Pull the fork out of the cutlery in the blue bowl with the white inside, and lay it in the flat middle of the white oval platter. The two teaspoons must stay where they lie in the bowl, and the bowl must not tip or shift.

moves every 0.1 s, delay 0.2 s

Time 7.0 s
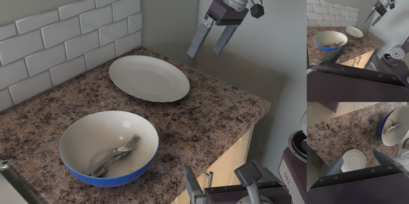C537 R535615461462592503430473434110e610568421 L530618356491540591599499510110e592572317

hold
R498501497498503500500
R493502494496507499500
R488504490494511498500 L501499500
R485506488492514497500
R483507487491515497500
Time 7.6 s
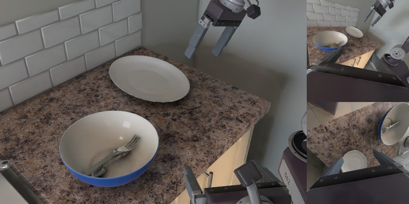C537 R533616460463593502425471440110e609568422 L530618356491540591599499510110e592572317

R482507486491515497500
R482507486491515497500
R483506486491515498500
R483506485491515498500
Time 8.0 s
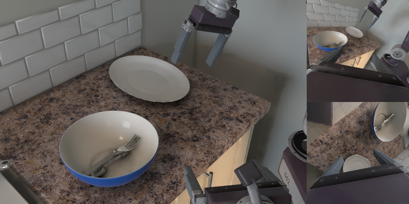C537 R525619454468595498413469462110e602569425 L530618356491540591599499510110e592572317

R483507485491515497486
R483507486491515497500
R482506486491515498473
R482506486491515498500
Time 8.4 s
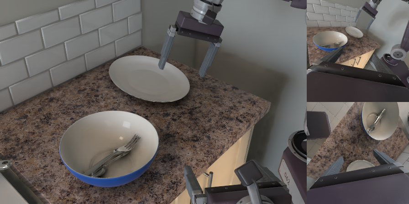C537 R519622449471595493406470484110e595571427 L530618356491540591599499510110e592572317

R483506485491515497486
R483506485491515497500
R483506485491516497487
R482506486491516497500
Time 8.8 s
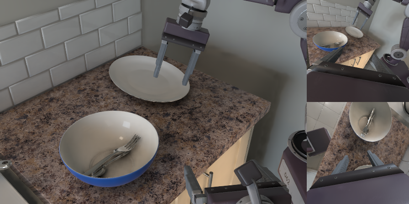C537 R510625442473595486404475513069e587573429 L530618356491540591599499510110e592572317

R482506486491515498486
R482506486492515498500
R483506485492515497500
R483506485491515497500
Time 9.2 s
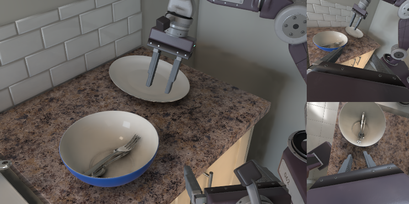C537 R502629436474594480409483538042e580577430 L529618356491540591599499510110e592572317

R482506486491516497500
R484505487492514498500
R486504489493512498500
R489503491494510499500
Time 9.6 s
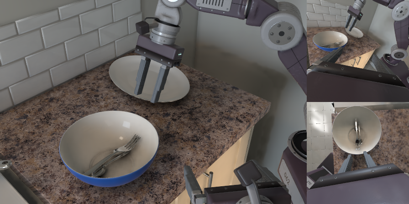C537 R494632430473593474420493559042e573581431 L529618356491540591599499510110e592572317

R492502493496507499500
R496501496498504499500
R499500499499502500500
R501499500
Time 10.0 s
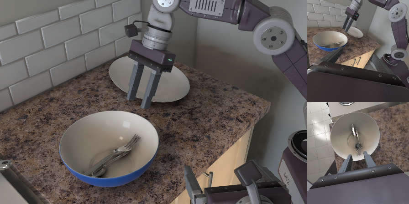C537 R489633426472592471428500570042e569584431 L530618356491540591599499510110e592572317

hold
hold
hold
hold
R502498500
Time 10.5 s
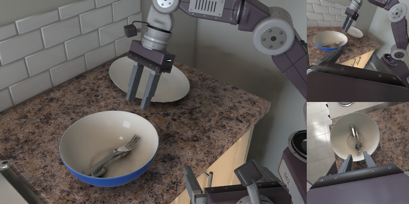C537 R489633426472591471429500570042e569584430 L530618356491540591599499510110e592572317

hold
hold
hold
R493508491500500500484
R484516481499500501500
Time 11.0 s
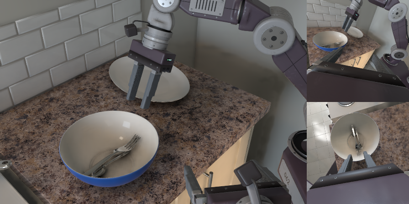C537 R489633426472591471429500570042e569584430 L530618356491540591599499510110e592572317

R479521476498499502500
R479523475497499503500
R480522476497500504500
R481520478496500505500
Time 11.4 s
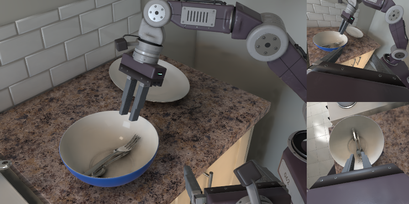C537 R482640419471591469428500570026e565587429 L529618356491540591599499510110e592572317

R484520480496499504500
R485519483496499504500
R487518485497500503500
R490517488498500503500
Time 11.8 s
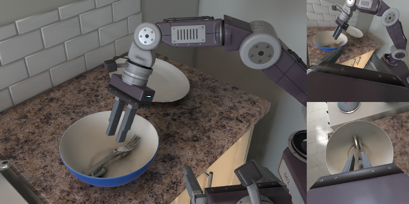C537 R474650409467587464428500569026e560590426 L530618356491540591599499510110e592572317

R493515490
R495513492
R496511495
R497509497
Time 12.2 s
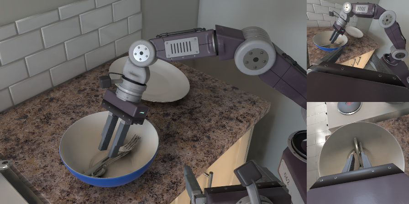C537 R470657405464585462427500569026e558593425 L530618356491540591599499510110e592572317

R499506498
R500503499500500500474
R500501499
hold
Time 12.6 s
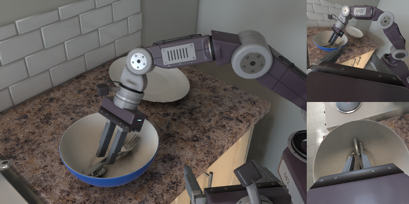C537 R468661403464585462427500569026e556595424 L530618356491540591599499510110e592572317

R501500500
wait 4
R501494500
R501487500
R501479502500501500500
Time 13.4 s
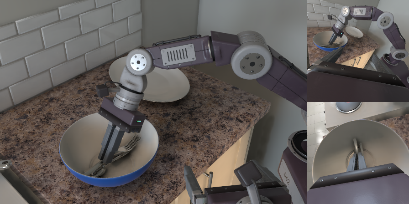C537 R468661403464585462427500569007e556596424 L530618356491540591599499510110e592572317

R502473504500504500500
R503468511500507500500
R504467520500511500500
R506470531500514500500
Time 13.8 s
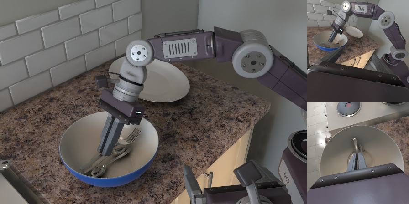C537 R468654404463585463429500571007e557594424 L529618356491540591599499510110e592572317

R508474540500517500500
R509480546500518499500
R510486548501518499500
R510491547501519499500
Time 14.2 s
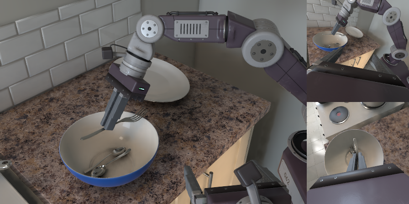C537 R470641416456585471445500584007e563588427 L530618356491540591599499510110e592572317

R510494546501519499500
R510496545501519499500
R510498544501518499500
R509500544501518500500
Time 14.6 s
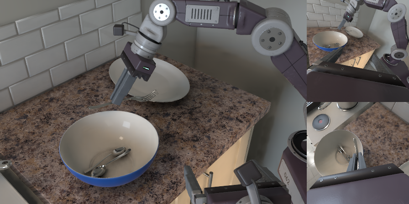C537 R474637436451586484470500595007e569584431 L530618356491540591599499510110e592572317

R510501543501519500500
R510501543500519499500
R510502543500519499500
R510504543501519499500
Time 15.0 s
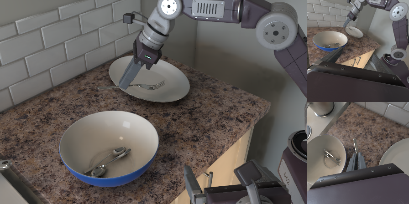C537 R478637455449586498497500600007e572582434 L530618356491540591599499510110e592572317

R510505543501519499500
R510506543501519500500
R511507543500519500500
R512509543500518499500
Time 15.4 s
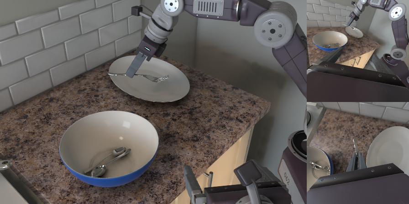C537 R482639474452587512525500597007e572583439 L530618356491540591599499510110e592572317

R511511544500518499500
R511514545501519500500
R512517545501519500500
R512521542501517499500
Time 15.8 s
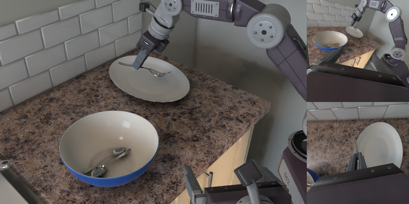C537 R486643493458588524550501587007e570587444 L530618356491540591599499510110e592572317

R510523537500515499500
R507524528500513500500
R505524518501510500500
R504520509501507500500
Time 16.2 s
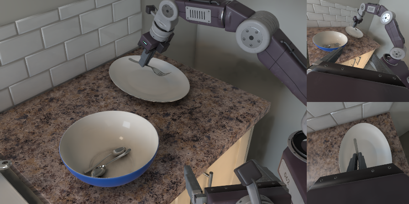C537 R491652511466588533570500571007e566595452 L530618356491540591599499510110e592572317

R502513502500505500500
R502506499
R501501499
hold
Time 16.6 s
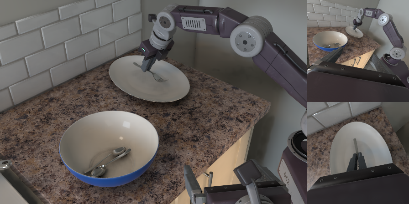C537 R492661517471588537578500562007e564598454 L530618356491540591599499510110e592572317

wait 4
R501498498
hold
hold
hold
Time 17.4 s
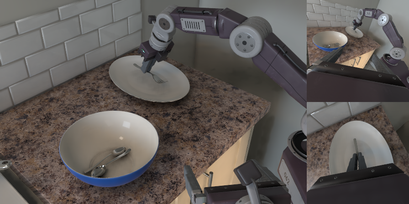C537 R492661516471588537579500562007e564599454 L530618356491540591599499510110e592572317

R502505500
R502511500
R501512500
R501510499
R502508499
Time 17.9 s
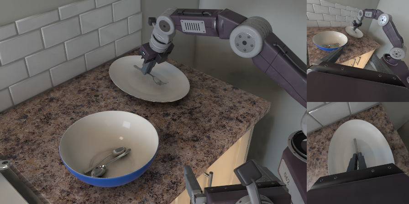C537 R493664516471588537579500562007e564599454 L530618356491540591599499510110e592572317

R501506499
R501504499
R501503499
hold
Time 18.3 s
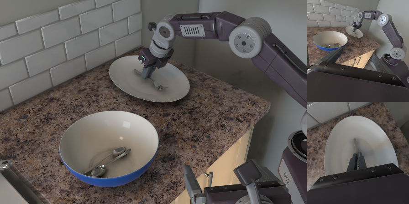C537 R493668517471588537579500562007e564599454 L530618356491540591599499510110e592572317

hold
R501499499500500500521
hold
hold
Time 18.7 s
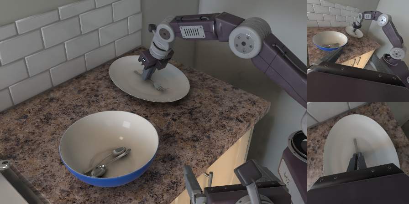C537 R493669516471588537579500562007e564599454 L530618356491540591599499510110e592572317

hold
R501497499
R502488499
R503478497500500501532
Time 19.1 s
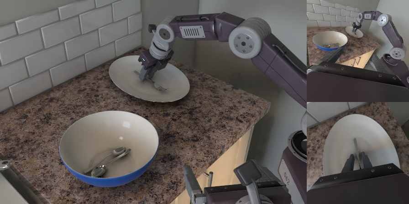C537 R493669516471588537579500562028e564599454 L530618356491540591599499510110e592572317

R507467493
R511460489
R515456484
R519457480
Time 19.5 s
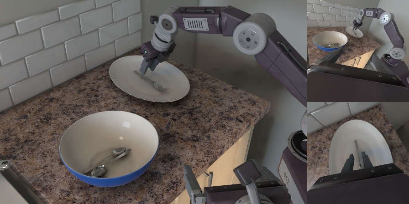C537 R494659515470588537579500562046e566596452 L529618356491540591599499510110e592572317

R521461478500500499500
R520466479
R516474483
R512483487
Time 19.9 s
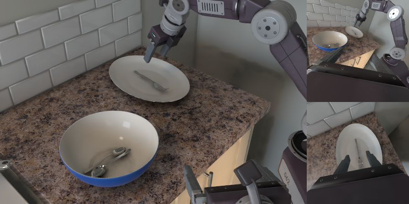C537 R502642507470588538579500562060e574585446 L530618356491540591599499510110e592572317

R507491493
hold
hold
hold
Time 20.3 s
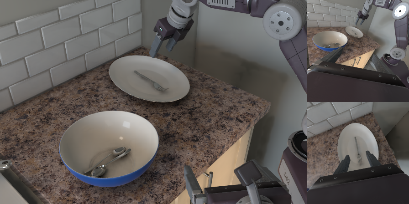C537 R506635502470588538579500562060e579580441 L530618356491540591599499510110e592572317

hold
hold
hold
hold
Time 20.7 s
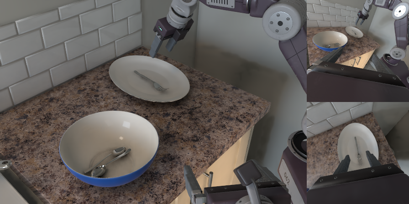C537 R505635502471588538579500562060e579580441 L530618356491540591599499510110e592572317

hold
hold
hold
hold
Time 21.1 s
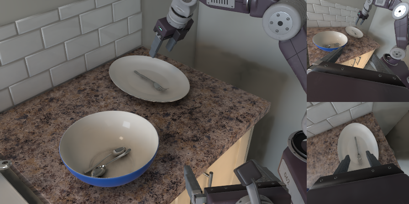C537 R505635502471588538579500562060e579580441 L530618356491540591599499510110e592572317

done
